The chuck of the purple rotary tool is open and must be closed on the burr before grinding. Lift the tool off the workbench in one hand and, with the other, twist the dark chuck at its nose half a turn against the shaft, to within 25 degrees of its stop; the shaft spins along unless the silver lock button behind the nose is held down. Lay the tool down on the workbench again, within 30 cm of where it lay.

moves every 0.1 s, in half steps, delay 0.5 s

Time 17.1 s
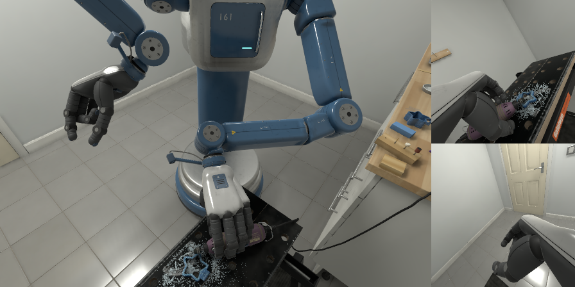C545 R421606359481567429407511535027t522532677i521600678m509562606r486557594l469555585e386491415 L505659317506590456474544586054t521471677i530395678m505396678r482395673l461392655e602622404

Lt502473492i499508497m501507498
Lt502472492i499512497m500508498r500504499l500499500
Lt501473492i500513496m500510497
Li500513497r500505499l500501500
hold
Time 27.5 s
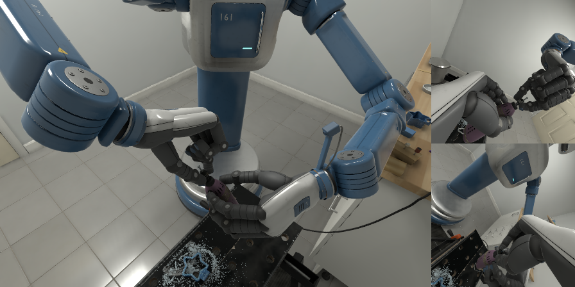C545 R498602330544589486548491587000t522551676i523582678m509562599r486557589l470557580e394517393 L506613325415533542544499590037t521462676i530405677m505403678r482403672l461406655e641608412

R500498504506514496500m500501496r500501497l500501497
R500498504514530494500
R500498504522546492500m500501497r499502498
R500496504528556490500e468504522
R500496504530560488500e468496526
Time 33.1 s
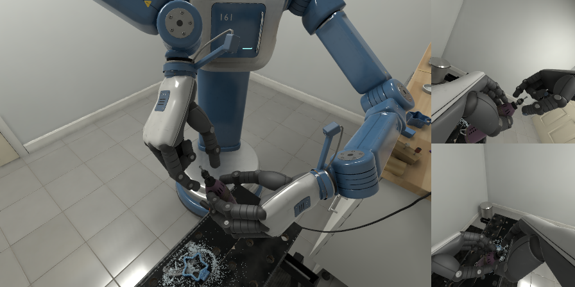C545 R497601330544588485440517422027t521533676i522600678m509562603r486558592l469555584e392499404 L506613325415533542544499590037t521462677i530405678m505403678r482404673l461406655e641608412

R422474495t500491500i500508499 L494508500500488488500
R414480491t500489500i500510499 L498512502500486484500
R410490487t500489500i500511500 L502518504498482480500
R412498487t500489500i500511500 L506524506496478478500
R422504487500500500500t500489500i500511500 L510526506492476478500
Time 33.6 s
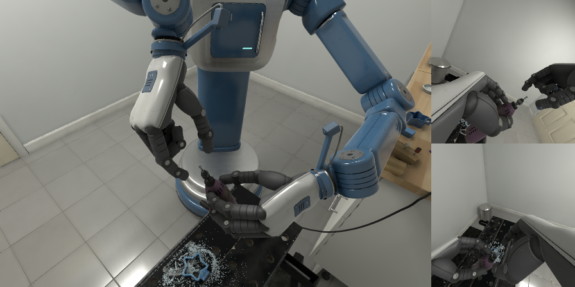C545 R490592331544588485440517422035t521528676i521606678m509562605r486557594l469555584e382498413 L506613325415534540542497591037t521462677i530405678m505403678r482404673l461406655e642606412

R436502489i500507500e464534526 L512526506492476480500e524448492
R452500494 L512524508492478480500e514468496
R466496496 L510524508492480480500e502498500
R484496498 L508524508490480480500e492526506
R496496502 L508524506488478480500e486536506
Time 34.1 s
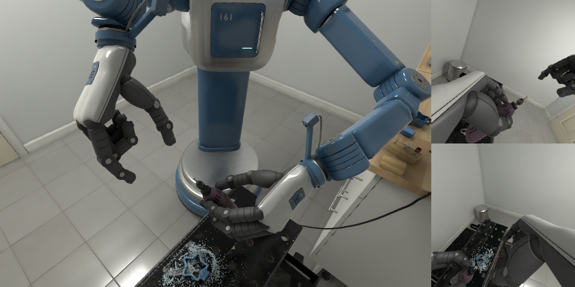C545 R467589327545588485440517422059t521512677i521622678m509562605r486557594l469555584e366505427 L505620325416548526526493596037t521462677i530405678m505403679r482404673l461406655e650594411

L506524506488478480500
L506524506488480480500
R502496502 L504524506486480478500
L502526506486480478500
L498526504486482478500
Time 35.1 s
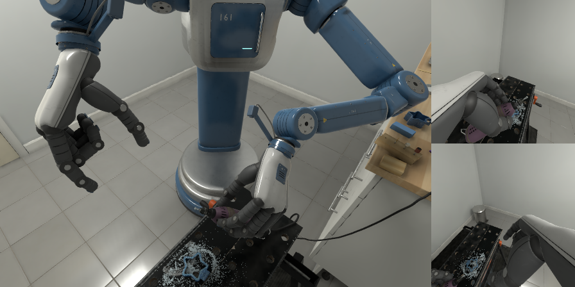C545 R457589325545588485440517422067t521506677i521627678m509562605r486557594l469555584e361509431 L510636324437576483488512598037t521462677i530405678m505403679r482404673l461406655e645604413

L484534500486486472500e438516475
L484532496486488472500e434514475
L484534494490488470500e432514475
L486530494492488470500e432506473
L488524494496490472500
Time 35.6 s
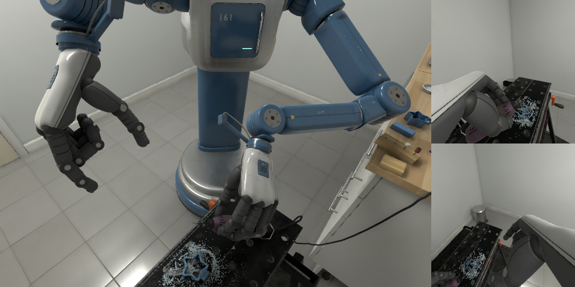C545 R457589325545588485440517422067t521506677i521627678m509562605r486557594l469555584e362509431 L508645323460584462477531592036t522462677i530405678m505403678r482404672l461406655e633611409

L490522492502492474500
L492520492506494478500
L496516494506496482500
L498510498504496486500
L500508500504498490500t500478494i500510498m501509497r500502500
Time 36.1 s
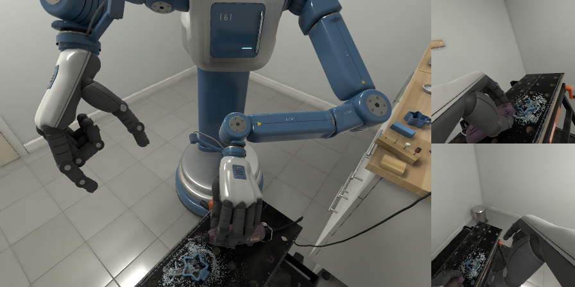C545 R457589325545588485440517422067t521506677i521627678m509562605r486557594l469555584e362509431 L505653320484586452477544587036t522462677i530405678m505403678r482404672l461406655e617614403

L500504500t500491498i500504499m500504499r500501500
Lt500501500i500500499m499500500r500499500
L502502502500500500500i500499500m500499500l500499500
Lr500499500l500498500
Lt500500499i500501500m500499500r500499500
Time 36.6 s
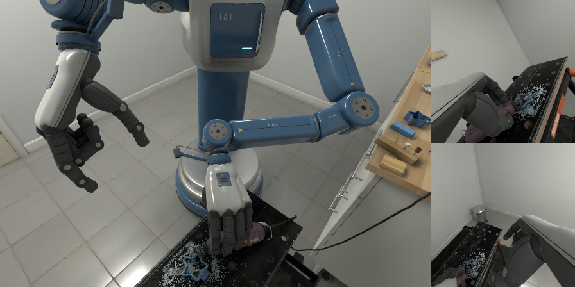C545 R457589325545588485440517422067t521506677i521627678m509562605r486557594l469555584e362509431 L504658318501589455480544587036t522462677i530405678m505403678r482404672l461406655e608613400

Lt500502500i500499500m500498500r500497500l500497500
Lt500507500i500495500m500494500r500494500l500493500
Lt500510500i499491500m500492499r500491500l500487500
Lt499509500m500495500r500494500
Lt499503500i500497500m500498500
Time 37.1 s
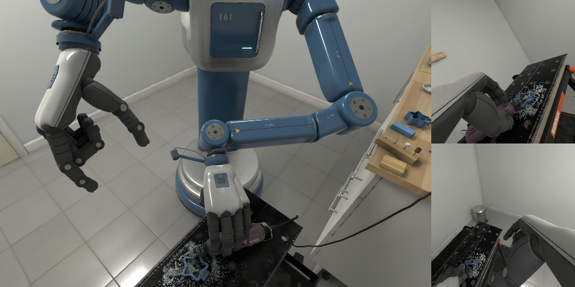C545 R457589325545588485440517422067t521506677i521627678m509562605r486557594l469555584e362509431 L504658318503589455481544588041t522465677i531402678m505402679r482403672l461405655e608613400

Lt499500500i500501500
Li500501500m501499500r500499500l500499500
L502490506t499503500i500497500m501496500r500495500l500495500
L502480510t499508499i500493500m500493499r500492500l500492500e498490494
L500466514t499510500i500490500m500490500r500490500l500492500e500484490
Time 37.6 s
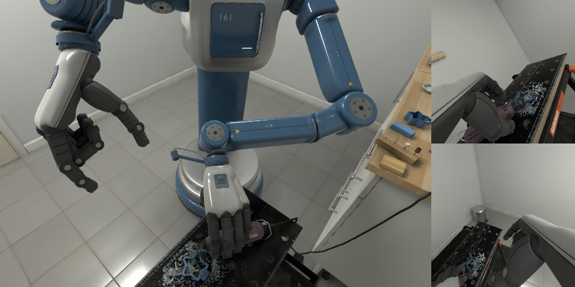C545 R457589325545588485440517422067t521506677i521627678m509562605r486557594l469555584e362509431 L504659318502590456481544588059t522474677i530393678m505394678r482394672l461392655e608613400

L500452518t500510500i500489500m500489500r500489500l500491500
L502436520t500510500i500489500m500489500r500489500l500490500
L500426520t501510500i500489500m500489500r501489500l500489499e498474486
L500420518m500493500e496468482
L500418514e494466480
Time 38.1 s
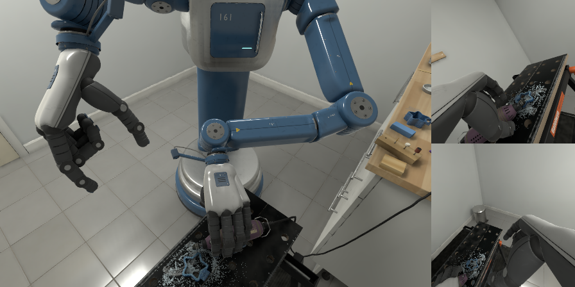C545 R457589325545588485440517422067t521506677i521627678m509562605r486557594l469555584e362509431 L504656319502590456481544588069t521480676i530389678m506389678r482388672l461385655e608611399

L500428510t500501500r500499500e494470482
L500442508
L500462504
hold
hold
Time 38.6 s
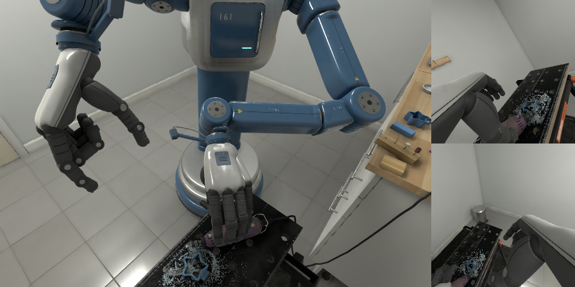C545 R457589325545588485440517422067t521506677i521627678m509562605r486557594l469555584e362509431 L504639323502589455481544588099t521494677i530373678m506373678r483372672l461372655e609605395

hold
hold
hold
hold
hold
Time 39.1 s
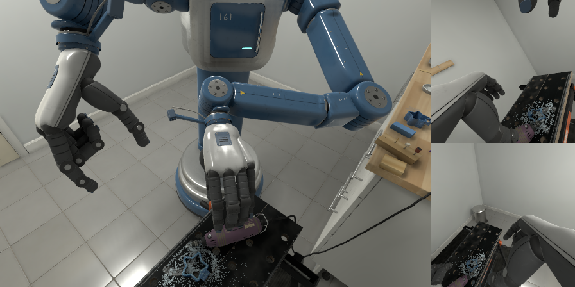C545 R457589325545588485440517422067t521506677i521627678m509562605r486557594l469555584e362509431 L504629325502590456481544588100t521494677i530373678m506373678r483372672l461372655e609601394

hold
hold
hold
hold
hold
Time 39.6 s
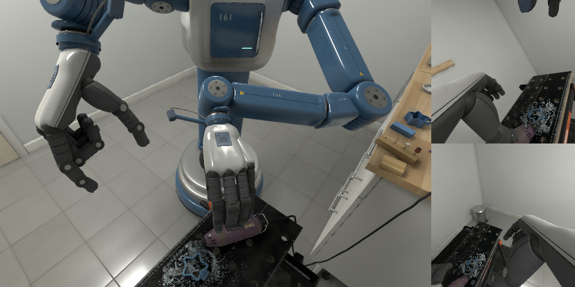C545 R457589325545588485440517422067t521506677i521627678m509562605r486557594l469555584e362509431 L504629324502590456481544588100t521494677i530373678m506373678r483372672l461372655e609601394

hold
hold
hold
hold
hold
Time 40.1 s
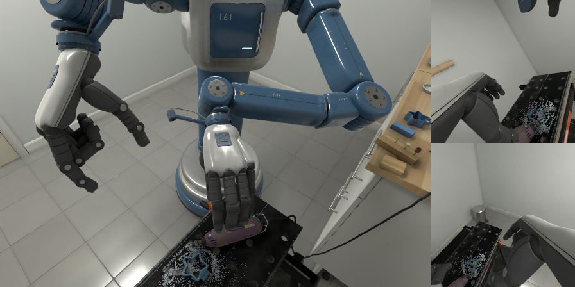C545 R457589325545588485440517422067t521506677i521627678m509562605r486557594l469555584e362509431 L504629324502590456481544588100t521494677i530373678m506373678r483372672l461372655e609601394

hold
hold
hold
hold
hold
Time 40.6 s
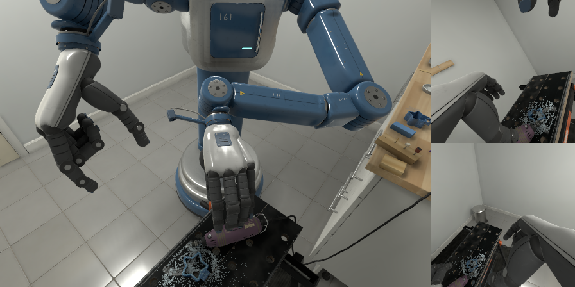C545 R457589325545588485440517422067t521506677i521627678m509562605r486557594l469555584e362509431 L504629324502590456481544588100t521494677i530373678m506373678r483372672l461372655e609601394

hold
hold
hold
hold
hold
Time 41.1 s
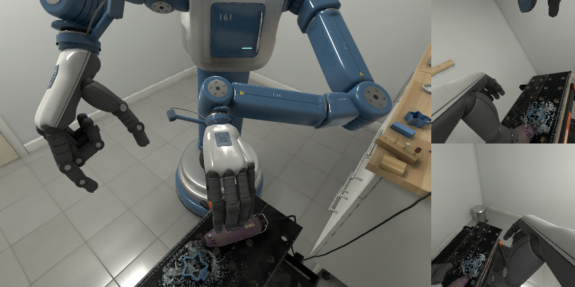C545 R457589325545588485440517422067t521506677i521627678m509562605r486557594l469555584e362509431 L504629324502590456481544588100t521494677i530373678m506373678r483372672l461372655e609601394

done
